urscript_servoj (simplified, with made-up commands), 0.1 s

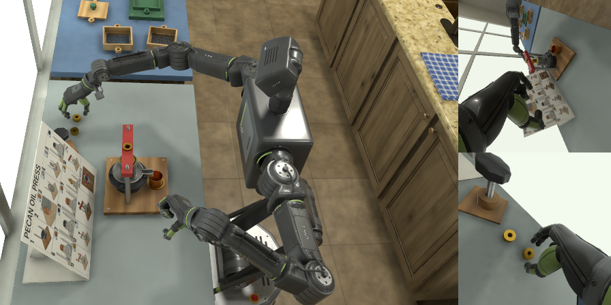R joints 72 39 -78 53 76 -45 5, 675 -325 34, 0 0 -100, 99 17 0, 48, tips 15 15 124, 24 78 125, 6 79 126, -10 40 66, -22 39 59. L joints 98 99 -74 125 122 -61 -76, 373 316 292, 63 -1 -78, 0 100 -1, 33, tips 15 -14 109, 16 -81 110, 6 -43 74, -10 -40 66, -21 -39 60. Torso joints 451. Base. Camera 441 1003 1447, -18 -62 -77, -98 11 15
right: servoj([1.2601, 0.6872, -1.3624, 0.9319, 1.3205, -0.7913, 0.0877])
right: rq_move(127)
right: set_thumb([0.015, 0.015, 0.124])
right: set_index([0.024, 0.078, 0.125])
right: set_middle([0.006, 0.079, 0.126])
right: set_ring([-0.010, 0.040, 0.066])
right: set_little([-0.022, 0.039, 0.059])
left: servoj([1.7063, 1.7238, -1.2953, 2.1862, 2.1377, -1.0687, -1.3321])
left: rq_move(167)
left: set_thumb([0.015, -0.014, 0.109])
left: set_index([0.016, -0.081, 0.110])
left: set_middle([0.006, -0.043, 0.074])
left: set_ring([-0.010, -0.040, 0.066])
left: set_little([-0.021, -0.039, 0.060])
set_torso([0.451])
set_base([0.000, 0.000, 0.0000])

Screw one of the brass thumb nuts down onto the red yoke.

right: servoj([1.2589, 0.6918, -1.3630, 0.9400, 1.3180, -0.7911, 0.0929])
right: rq_move(126)
right: set_index([0.024, 0.079, 0.125])
right: set_little([-0.021, 0.039, 0.059])
left: rq_move(166)
left: set_index([0.015, -0.081, 0.110])
left: set_little([-0.021, -0.039, 0.059])
set_base([0.000, 0.000, 0.0002])
